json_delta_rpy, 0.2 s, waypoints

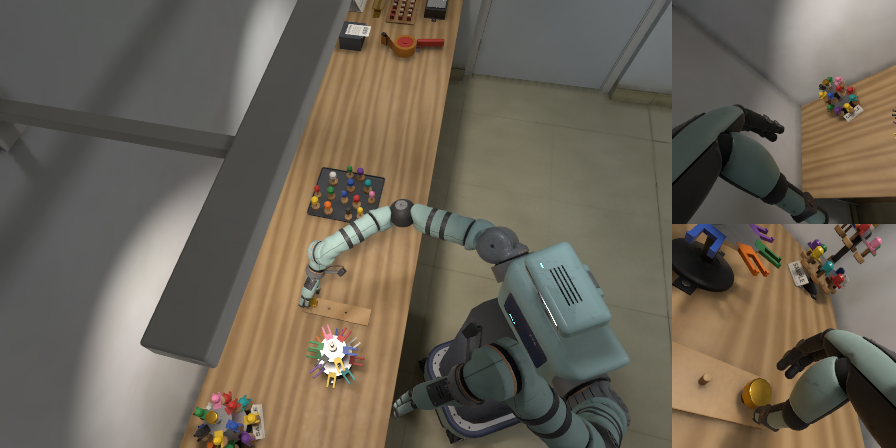R 625 -357 67, 0 1 -100, 80 60 0, 43, tips 13 11 105, 17 67 105, 3 67 105. L 486 111 641, 0 0 -100, -100 0 0, 81, tips 13 10 103, 18 -89 104, 3 -90 105. Base. Camera 626 193 1498, -10 -49 -87, -95 30 -6

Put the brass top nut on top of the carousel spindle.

{"right": {"position": {"x": 1.5, "y": 1.1, "z": -17.0}, "rotation": {"roll": -0.6, "pitch": 0.0, "yaw": 0.5}, "thumb": {"thumb_x": 0.1, "thumb_y": -0.9, "thumb_z": 0.0}, "index": {"index_x": 0.0, "index_y": 0.1, "index_z": 0.0}, "middle": {"middle_x": 0.0, "middle_y": 0.1, "middle_z": 0.0}}, "left": {"rotation": {"roll": -0.1, "pitch": 0.0, "yaw": 0.0}}, "base": {"forward": -0.1, "left": 0.0, "turn_left": 0.0}}
